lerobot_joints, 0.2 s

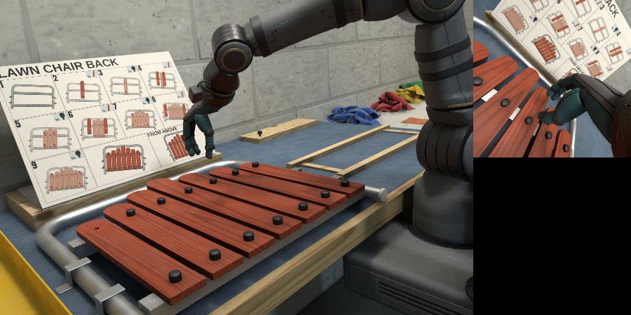R joints -73 8 -30 99 -29 50 61, 427 278 103, 0 1 -100, 100 -4 0, 34, tips 13 16 104, 20 62 106, 6 63 105. Torso joints 429. Base. Camera -165 706 289, 72 -63 -27, -68 -73 -10
{"j1.pos": -73.1, "j2.pos": 7.8, "j3.pos": -29.9, "j4.pos": 99.4, "j5.pos": -28.7, "j6.pos": 50.2, "j7.pos": 60.6, "grip.pos": 43, "thumb_x.pos": 13.0, "thumb_y.pos": 15.6, "thumb_z.pos": 104.2, "index_x.pos": 20.0, "index_y.pos": 62.4, "index_z.pos": 105.5, "middle_x.pos": 5.8, "middle_y.pos": 62.7, "middle_z.pos": 105.1, "t1.pos": 428.5, "forward.pos": 0.0, "left.pos": 0.0, "turn_left.pos": 0.0}

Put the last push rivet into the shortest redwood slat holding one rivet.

{"j1.pos": -66.0, "j2.pos": 7.2, "j3.pos": -33.3, "j4.pos": 100.5, "j5.pos": -25.6, "j6.pos": 46.3, "j7.pos": 52.5, "grip.pos": 42, "thumb_x.pos": 13.1, "thumb_y.pos": 15.6, "thumb_z.pos": 104.2, "index_x.pos": 20.0, "index_y.pos": 62.6, "index_z.pos": 105.6, "middle_x.pos": 5.8, "middle_y.pos": 62.7, "middle_z.pos": 105.0, "t1.pos": 428.5, "forward.pos": 0.0, "left.pos": 0.2, "turn_left.pos": 0.0}
